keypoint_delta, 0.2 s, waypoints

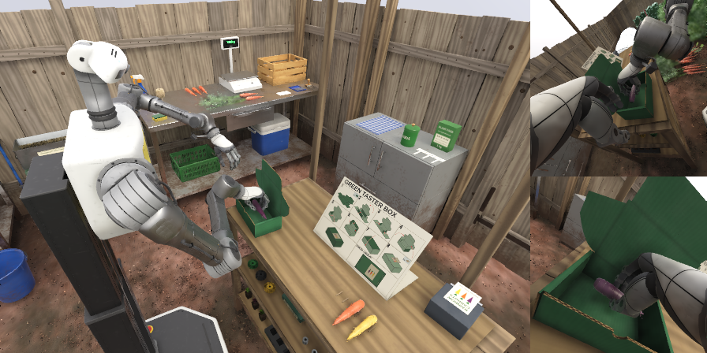R -31 886 1035, 20 98 9, 88 -22 42, 20, tips 16 34 134, 25 70 135, 6 69 135, -12 67 131. L -176 755 1179, 14 99 -10, -80 17 58, 47, tips 13 -19 134, 25 -82 135, 6 -83 135, -12 -83 131. Base. Camera 1822, 0 57 82, 100 0 0

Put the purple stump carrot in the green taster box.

R503524501517495510491501497t498514496i499492498m501497499r500499500 L500500500504499498496501503t500500499i500499500m500500500r500500500 B500500500
